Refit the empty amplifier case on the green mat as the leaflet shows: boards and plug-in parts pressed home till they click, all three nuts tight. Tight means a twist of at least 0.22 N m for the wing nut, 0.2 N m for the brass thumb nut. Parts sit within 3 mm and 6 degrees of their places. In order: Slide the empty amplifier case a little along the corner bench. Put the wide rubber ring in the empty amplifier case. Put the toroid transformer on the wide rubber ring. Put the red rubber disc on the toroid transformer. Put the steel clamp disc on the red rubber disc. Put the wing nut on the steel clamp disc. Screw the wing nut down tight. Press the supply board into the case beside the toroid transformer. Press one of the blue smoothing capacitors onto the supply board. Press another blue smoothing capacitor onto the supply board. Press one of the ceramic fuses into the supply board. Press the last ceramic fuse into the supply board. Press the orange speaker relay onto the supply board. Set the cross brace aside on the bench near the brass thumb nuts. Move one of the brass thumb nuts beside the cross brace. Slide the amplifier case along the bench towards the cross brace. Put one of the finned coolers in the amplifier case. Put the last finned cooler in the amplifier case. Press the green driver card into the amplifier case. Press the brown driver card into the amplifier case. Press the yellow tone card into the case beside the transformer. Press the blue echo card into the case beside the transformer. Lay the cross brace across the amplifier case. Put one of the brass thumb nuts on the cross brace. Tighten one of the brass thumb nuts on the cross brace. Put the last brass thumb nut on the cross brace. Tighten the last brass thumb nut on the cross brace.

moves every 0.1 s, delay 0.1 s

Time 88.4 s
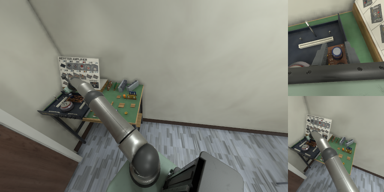C544 R330644413427564523531500595038e437588338

R540494486499500498500
R546500483499500497500
R550500481
R552501481499499498500
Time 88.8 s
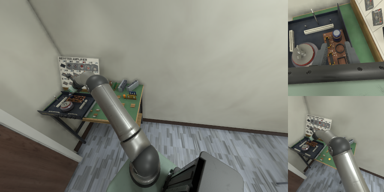C544 R347642407429566523531500595038e448570337

R553502481499499497500
R551502481499500497500
R551501481499500497500
R552501482498499497500e544478499
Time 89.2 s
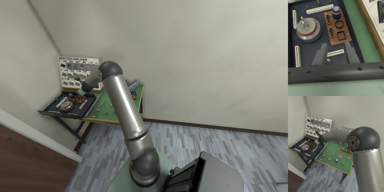C544 R369642398431569523531500595038e466554337

R552501482e545481498
R552502482499500498500e542483494
R552502481499500497500e541484492
R552501482e540485490
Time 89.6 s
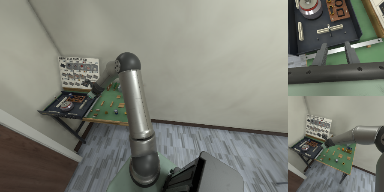C544 R392642389434571522531499595038e486545335

R552501483498500498500e539487487
R551501482498500498500e537488485
R552501482499499498500e535488482
R552501483499499498500e533489480
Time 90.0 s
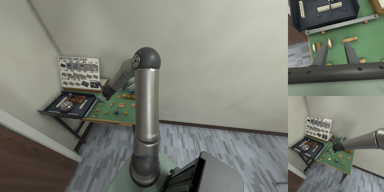C544 R418643380436574521530499595038e507537327

R550503483498500498500e530490479
R545511485498500498500e530497488
R538521487
R525529492499500499500
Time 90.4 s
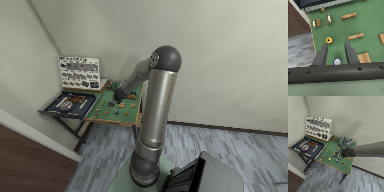C544 R438648372438576519530500595038e522537322

R512531496
R503523499
R501509500
hold
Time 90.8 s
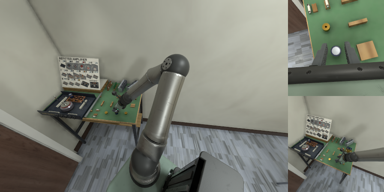C544 R441657371438577519530501595038e530545330

R500500500
R500500500500500500504
R500500500
hold
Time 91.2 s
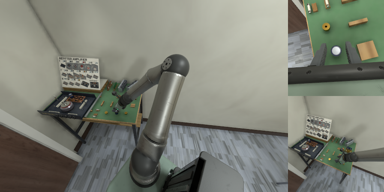C544 R441657371439577519530500595042e530545330

R500507500
R500516499
R500520499
R500519499
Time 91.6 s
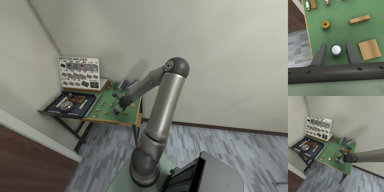C544 R441661371439577519530501595042e533549334

R500513500
hold
hold
R500500500500500500460
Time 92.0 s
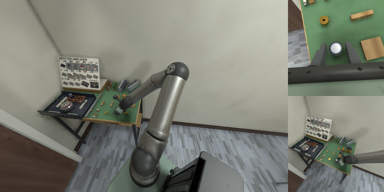C544 R441666371439577519530500595042e537556339

R500500500500500500460
R500500500500500500490
R500500500500500500490
R500500500500500500490
R500490500
R500476500
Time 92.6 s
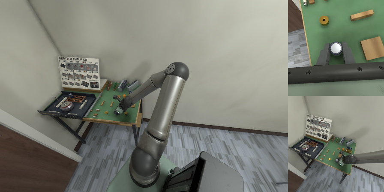C544 R441665371439577519530501595026e536554337

R500468500
R500467500
R500468500
R499467500
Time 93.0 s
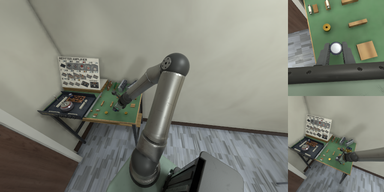C544 R441653371439577519530500595026e528541326

R497467501
R493469502500499500500
R479479509
R462491515500498500500
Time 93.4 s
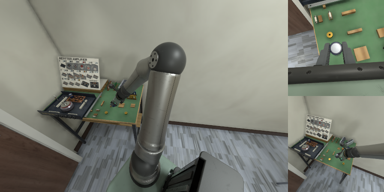C544 R438638372439577519530500596026e513529311

R452499519500498500500
R450500520501498500500
R450500520501498501500
R449500520500498501500
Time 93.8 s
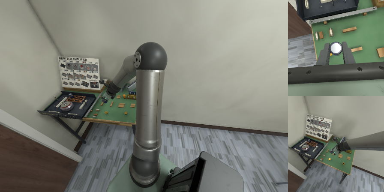C544 R420637379438577517527500596026e504533319

R449500520500498500500
R449500520501498500500
R450499520501498500500e466519517
R450499520e465521516
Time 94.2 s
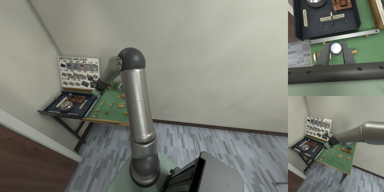C544 R398637388437577514523500597026e488539328

R450500520500498500500e463523514
R450500519501498501500e462525513
R451501520501498501500
R450500520
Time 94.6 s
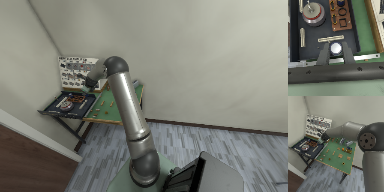C544 R373637398437577512519500598026e467553336

R450500521500498500500
R450500520500498501500
R454505519501498501500
R458511518
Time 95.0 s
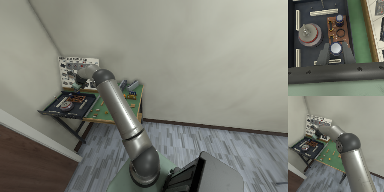C544 R354637405437577510516501599026e454566339

R466519514500499501500
R476529510500499501500
R486534507
R494534504
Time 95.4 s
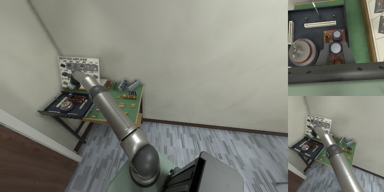C544 R338647412437577509514500599026e439597343

R499525501
R500511500
hold
hold
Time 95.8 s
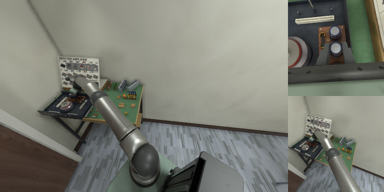C544 R337656412436576509514500599026e438600343

hold
R500503500
R500507500
R500508500
R500507501
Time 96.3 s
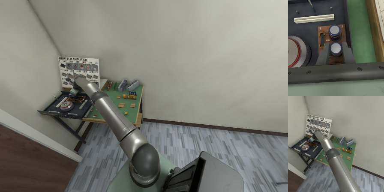C544 R337658412436576509514500599026e438601343

R499507501
R499507500
hold
R499505501
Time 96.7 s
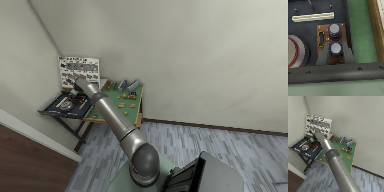C544 R337659412436576509514500599026e438603344

R499505501
hold
hold
R500503501
R500502501
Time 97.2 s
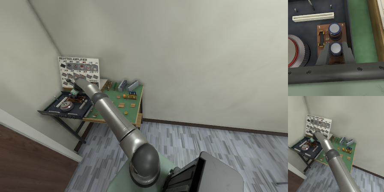C544 R337659412436576509514500599026e438603344

hold
R501501501
hold
hold
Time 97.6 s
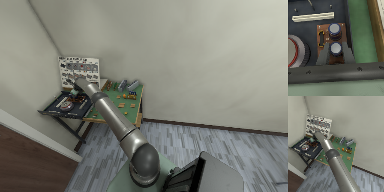C544 R337659412436576509514500599026e438602344

R500501501500500500515
R501501501500500500512
R500501500
hold
